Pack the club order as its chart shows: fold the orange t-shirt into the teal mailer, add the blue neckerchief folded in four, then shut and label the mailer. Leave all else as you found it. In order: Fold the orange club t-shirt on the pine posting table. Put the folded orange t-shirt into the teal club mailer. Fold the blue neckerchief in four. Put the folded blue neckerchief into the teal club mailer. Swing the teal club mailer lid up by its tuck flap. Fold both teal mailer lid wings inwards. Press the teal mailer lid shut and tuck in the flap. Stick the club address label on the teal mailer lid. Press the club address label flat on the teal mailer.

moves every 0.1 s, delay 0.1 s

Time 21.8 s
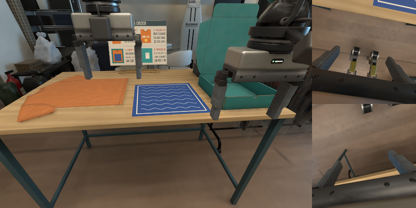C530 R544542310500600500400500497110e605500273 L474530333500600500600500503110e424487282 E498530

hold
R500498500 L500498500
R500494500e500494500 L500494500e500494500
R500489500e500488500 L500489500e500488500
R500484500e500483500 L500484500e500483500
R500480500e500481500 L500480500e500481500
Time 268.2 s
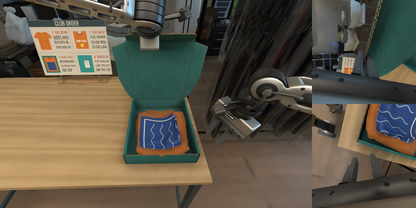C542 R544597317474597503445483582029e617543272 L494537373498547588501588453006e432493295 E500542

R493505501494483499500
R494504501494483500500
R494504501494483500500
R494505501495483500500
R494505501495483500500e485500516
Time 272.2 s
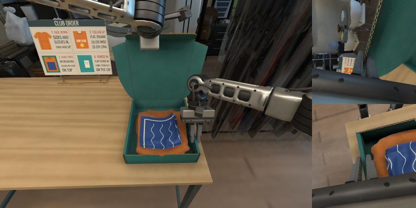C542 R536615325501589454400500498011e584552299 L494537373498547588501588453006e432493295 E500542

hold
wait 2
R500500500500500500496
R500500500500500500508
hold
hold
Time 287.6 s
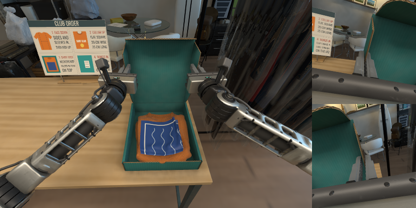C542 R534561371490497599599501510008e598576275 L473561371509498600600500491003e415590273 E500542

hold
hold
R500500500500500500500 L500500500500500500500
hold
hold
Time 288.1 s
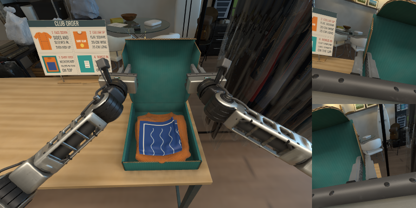C542 R535561371491497600600501509008e598577275 L472562371508498600600500492008e417590273 E500542

hold
R495500500500497500504 L504500499500503500504
R492501499500495500509 L507499497500505500509
R490501499500494499500 L508499496500505500500
R490501499499493499504 L507499497500505500505
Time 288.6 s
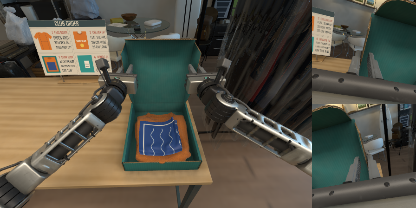C542 R533561370487497599599500513018e598576275 L473561370512498599599500488017e416590273 E500542

R490501499499493500500 L507499497500506500500
R491501498500493500504 L507499496500507500504
R493502496500490499500 L507500494501510500500
R494502493500486499504 L507501493501514500504
R494503491501483500500 L507501491501516501500
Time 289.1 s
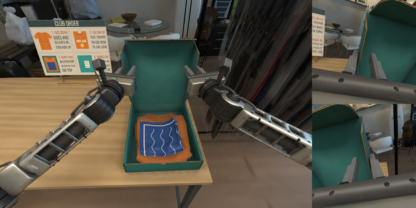C542 R530561369473498596596499527032e602574274 L475561368524498597597501476032e411588272 E500542

R494503491501483500504 L507501491501517501503
R495503490501483500500 L507501491501517500500
R495503490500483500504 L506502490501517500504
R495503490500483500500 L507502490501517500500
R495503490501484500500 L506502490501517500500
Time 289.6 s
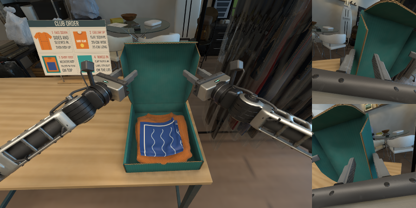C542 R529562364447496585585497553041e610569268 L476562363550497586586503450041e397580269 E500542

R496503491500484500500 L505502490501516501500
R498503491500484499500 L504503491500516501500
R498504492500484499500 L504503491500516500500
R498504492499484499503 L503503491499516500503
R499504492499485499500 L503504491499516501500
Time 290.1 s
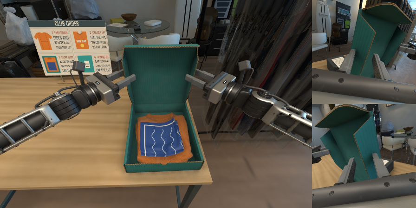C542 R529563360426496567567495574043e614565265 L477563359572496570570504429041e388568268 E500542

R499504492499485500500 L502504491499515501500
R499504491499485500500 L501504491499515500500
R499504491500485499500 L501504491499515500500
R500504491500485499500 L501504491500515501500
R500504491499484499500 L501504491500516501500
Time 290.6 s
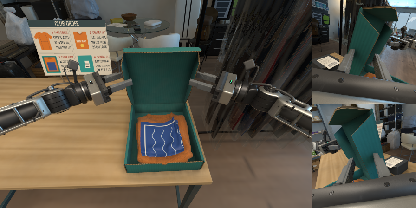C542 R530564356413497548548495587044e614563266 L476564355586497551551505414045e383557271 E500542

R499504491499484499500 L501505490499516501500
R499505491499484499500 L501506490498516501500
R500505490499484499500 L501507489498517501500
R500506490499484499500 L500507489498517501500
R500506491499484499500 L500507489499517501500
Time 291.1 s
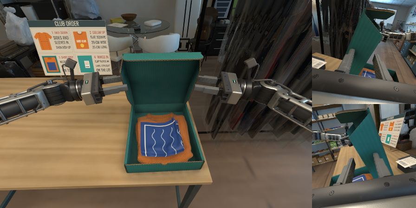C542 R532566350402498520520495598044e612562271 L474566350597498523523505403044e385552275 E500542

R501506491499484499500 L500507489499516501500
R501505491499484498500 L500507490498516501500
R501505491499485498500 L500506490499515501500
R499503494499490499500e492496512 L501505493499510501500
L502503497499505501500
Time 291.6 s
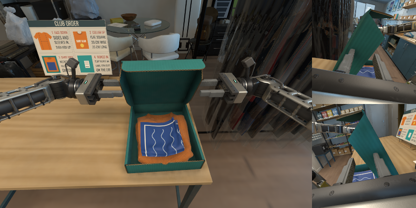C542 R534569345400500494494496600044e606561279 L473568345600500497497504400044e389552281 E500542

hold
hold
R497501497496496500500 L502502496497502500500
R498502494492495500500 L502503494495504500500
R498502494490495499500 L502503494494505500500
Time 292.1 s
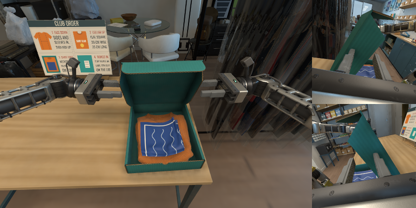C542 R534569345400500490490500600044e605560280 L472569344600500494494501400044e390552282 E500542

R499502494489494499500 L503503494494505500500
R499502494489494500500 L503502494494504500500
R498502494489495500500 L503502493494504500500
R498503494487497499500 L503502493492503499500
R497503495485499498500 L504502494490501499500
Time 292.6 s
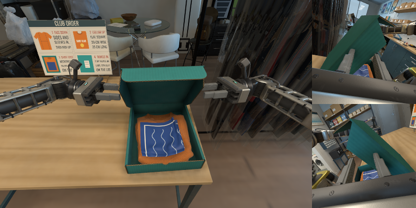C542 R535569342401497484483520597044e604560281 L472570341599499489489491401044e391552283 E500542

R497503495485500498500 L504502494489500499500
R497503495485500498500 L504502493489500499500
R497503496484500499500 L504502493488501500500
R497503496484500499500 L505502494488501500500
R497503495484500498500 L505502494489500499500
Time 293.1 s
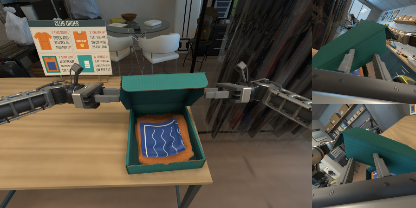C542 R535570340401495486485545588044e607560279 L472570338599496491490471405044e389552281 E500542

R497504495485500498500 L505503494490499499500
R497507494493501496500 L505505493495497502500
R497509492502502494500 L506507492501494506500
R497511491505503493500 L506508491504493507500
R497511491506504493500 L506508491505493507500
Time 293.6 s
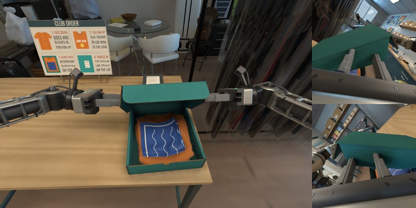C542 R535572337400501491493556583044e611559275 L473573335600500500500463407044e385551276 E500542

R498511491506504493500 L505509492505492507500
R499509492506503493500 L504507493505492507500
R499506495504502495500e506493495 L504505495503495505500
hold
hold
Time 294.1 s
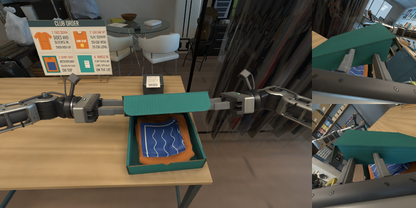C542 R535576333401511497503548587044e616556269 L475576331599511512514471405044e380548269 E500542

hold
hold
R498508495504498497500 L502506497503500503500
R498514490508496494500 L501512493506501507500
R499517488509496492500 L501514492508501509500
R499517489509496492500 L501514492508501509500
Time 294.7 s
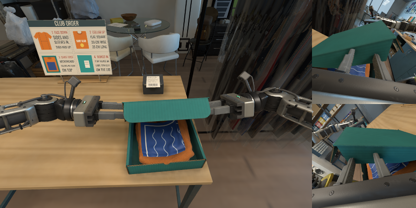C542 R535580330402517495502541591044e616555268 L475580329598517512515478404044e379548269 E500542

R498517489509497492500 L501514492508501509500
R497517490509498492500 L500515493508501509500
R497518490509498491500 L499515494507502510500
R497518490509498491500 L499516494507502510500
R497518491509499492500 L499516494508501509500
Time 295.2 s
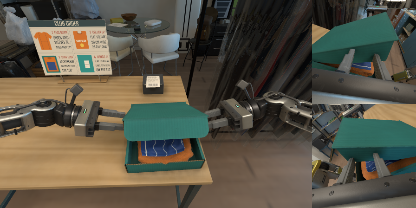C542 R535589325405532495503525597044e618554265 L474587325594532512514495401044e378546267 E500542

R498518493509500492500 L498516495508501509500
R498518493508500492500 L498516496508501509500
R498517493508500492500 L498517496508501508500
R498518494509500493500 L498517496508501508500
R497518495509500493500 L497517497508500508500
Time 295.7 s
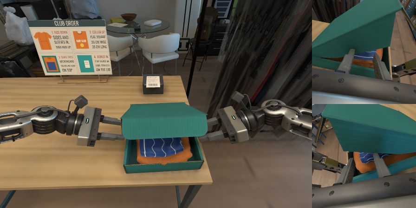C542 R533598321411546501506508600044e620553262 L473597322588544517512513402044e377545266 E500542

R498518496508501493500 L497516498508500507500
R499516496507501494500 L497515498508500506500
R500510497505501496500 L498510499505500504500
hold
R500500501500500500500
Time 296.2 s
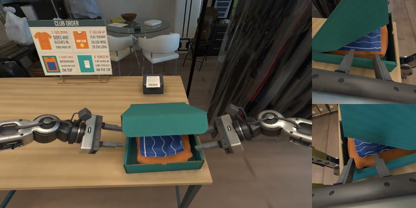C542 R533606319416554509507494600044e621553260 L472604321583551522510526404044e377545266 E500542

hold
R501498500 L499499500
R510493499 L493496498
R519488498 L487492496
R524485497 L484490495
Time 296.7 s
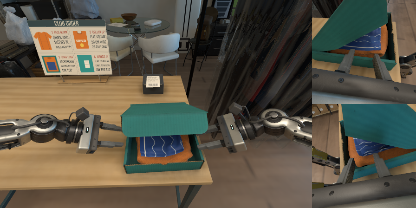C542 R534604319416554509507495600044e622552259 L470603321583551522510526404044e377544264 E500542

R523484497500500499503 L484490497500500501496
R519479498500500495500 L488489506499499504500
R514473498500499490503 L491488515499498507495
R512471498500499487500 L492487520499498509500
R512471497500499487500 L492487520499498510495
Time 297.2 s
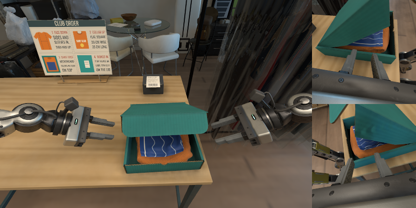C542 R546593318421560509506494600049e625545252 L463597323580556523510526404035e374539260 E500542

R513471497500499487500 L492487520499498510500
R510471498499499487504 L493487520499498510493
R498470499499499486500e498490513 L496487524500498509500
R486469499500499485500 L501488528500498509494
R481469499500499485500 L502488530499498510500
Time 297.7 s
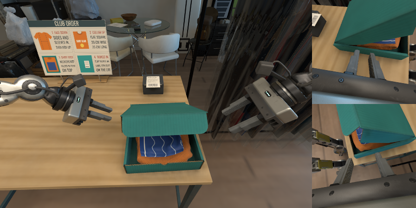C542 R549575316441581507503493600053e626538254 L459589336566571525509526404017e377533268 E500542

R481469499500499485504 L502487531499498510493
R481468499500499485500 L502486531499498509500
R479471499500499485500 L503487530499498509500e521484524
R471485499500499485500 L507493528500498509500e525485526
R462500498499499485500 L512499527500498509497e528488526
